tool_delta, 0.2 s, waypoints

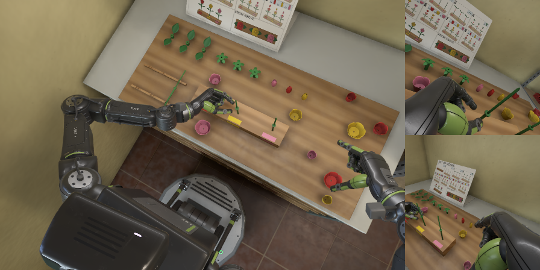R 246 740 76, -50 84 18, 21 -8 97, 72, tips 15 -12 123, 16 105 124, 6 44 74, -10 40 66, -22 39 60. L -30 910 301, 89 38 -24, -23 -7 -97, 8, tips 15 -31 125, 16 -63 126, 6 -44 74, -10 -41 66, -21 -39 59. Base. Camera 1017, -13 97 22, 99 14 0

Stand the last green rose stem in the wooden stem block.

R500500500500500500499t500500500i500500500m500500500r500499500l501500500 L495498477503490490501t500501500i500499500m500500499r500500500l500500500 B500500500
